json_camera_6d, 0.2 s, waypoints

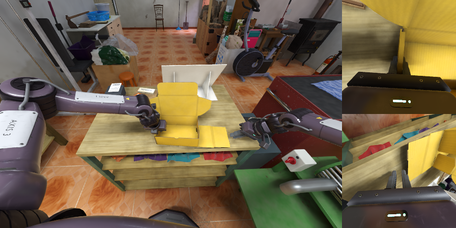R 347 120 672, -48 38 79, -85 -43 -31, 14. L -68 92 716, 12 36 92, 99 2 -14, 9. Base. Head 9 46. Camera 605, 0 -69 -72
{"right": {"position": [0.347, 0.120, 0.672], "rotation": [-0.217, 0.820, -0.530, -0.848, -0.427, -0.314], "gripper": 0.014}, "left": {"position": [-0.068, 0.092, 0.716], "rotation": [0.068, -0.932, 0.357, 0.990, 0.019, -0.140], "gripper": 0.009}, "base": [0.000, 0.000, 0.000], "head": [0.150, 0.800]}

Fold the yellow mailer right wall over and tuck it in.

{"right": {"position": [0.347, 0.132, 0.686], "rotation": [-0.219, 0.813, -0.539, -0.843, -0.436, -0.316], "gripper": 0.007}, "left": {"position": [-0.069, 0.097, 0.722], "rotation": [0.054, -0.941, 0.333, 0.990, 0.006, -0.143], "gripper": 0.000}, "base": [0.000, 0.000, 0.000], "head": [0.150, 0.800]}
